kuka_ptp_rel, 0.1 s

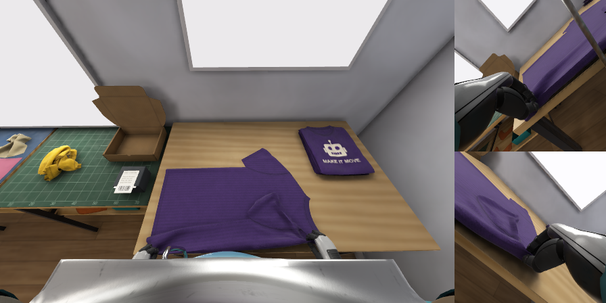R joints -6 68 -81 116 -65 -64 126, 193 -308 38, 30 0 -95, 95 1 30, 0, tips 16 43 122, 20 58 125, 4 57 125. L joints -58 5 4 112 -9 6 15, 155 267 23, 34 0 -94, -94 -1 -34, 0, tips 18 -45 122, 22 -57 126, 5 -50 123. Torso joints 400. Base. Head 0 52. Camera 115 0 689, 62 0 -79, 0 -100 0

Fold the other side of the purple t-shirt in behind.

L: PTP_REL {A1 -0.11, A2 0.02, A3 0.00, A4 0.20, A5 0.01, A6 -0.09, A7 0.01}
L: SET_thumb({thumb_x -2.5, thumb_y 16.5, thumb_z 8.0})
L: SET_index({index_x 1.0, index_y -11.5, index_z 5.5})
L: SET_middle({middle_x -0.5, middle_y -7.0, middle_z 2.5})
